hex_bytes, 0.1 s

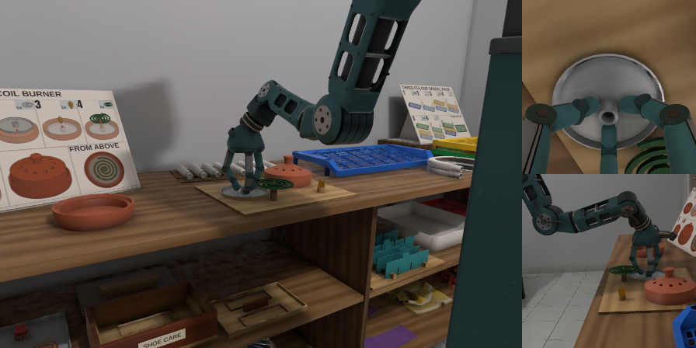R -36 243 942, 0 100 0, 96 0 -28, 28, tips 0 -22 152, 19 11 153, -20 11 153. Camera 274, 1 22 98, 100 -3 0

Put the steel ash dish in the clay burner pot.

8027FB80A800800800DEA8008337FF7E67F180081D7EF800
